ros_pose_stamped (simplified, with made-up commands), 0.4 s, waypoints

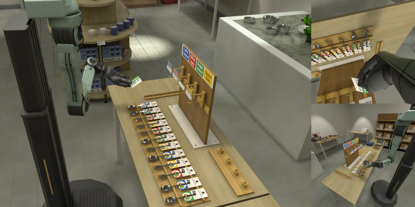R 384 245 263, 84 -54 3, 35 51 -79, 0, tips 20 49 149, 31 66 149, 8 64 150, -14 51 69. Base. Camera 242 -1398 1201, 15 82 -55, 99 -17 2
pose: {position: {x: 0.3840, y: 0.2448, z: 0.2628}, orientation: {x: -0.117, y: 0.686, z: -0.483, w: 0.532}}
gripper: {position: 0.0000}
thumb: {thumb_x: 0.0198, thumb_y: 0.0494, thumb_z: 0.1485}
index: {index_x: 0.0306, index_y: 0.0659, index_z: 0.1495}
middle: {middle_x: 0.0083, middle_y: 0.0643, middle_z: 0.1500}
ring: {ring_x: -0.0135, ring_y: 0.0507, ring_z: 0.0685}
base: {forward: 0.0000, left: 0.0000, turn_left: 0.000}

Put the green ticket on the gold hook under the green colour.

pose: {position: {x: 0.4250, y: 0.1983, z: 0.3282}, orientation: {x: 0.035, y: 0.723, z: -0.463, w: 0.513}}
thumb: {thumb_x: 0.0218, thumb_y: 0.0679, thumb_z: 0.1416}
index: {index_x: 0.0289, index_y: 0.0575, index_z: 0.1461}
middle: {middle_x: 0.0073, middle_y: 0.0547, middle_z: 0.1453}
ring: {ring_x: -0.0135, ring_y: 0.0508, ring_z: 0.0681}
